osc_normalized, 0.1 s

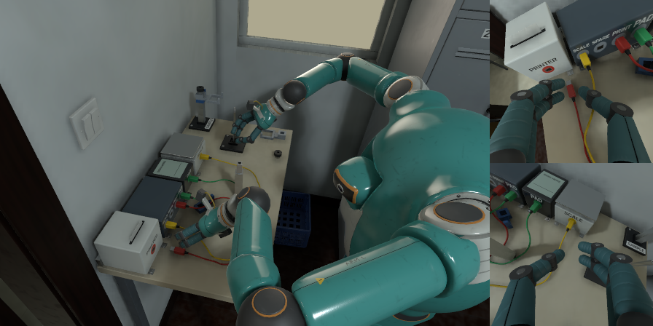R 491 -227 129, 68 16 -71, 44 -87 22, 20, tips 0 -19 145, 12 18 147, -12 19 147. L 529 154 73, 70 0 -71, -30 -91 -29, 20, tips 0 19 146, 12 -18 146, -12 -18 147. Base. Camera 300 606 745, 15 -74 -65, -97 -23 4

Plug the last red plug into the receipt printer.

[0.000, 0.000, 0.000, 0.000, 0.000, 0.000, 0.68, 0.000, 0.000, 0.000, 0.000, 0.000, 0.000, 0.000, 0.000, 0.000, 0.016, 0.012, -0.038, 0.000, 0.000, 0.000, 0.69, 0.000, 0.000, 0.000, 0.000, 0.000, 0.000, 0.000, 0.000, 0.000, 0.000, 0.000, 0.000]
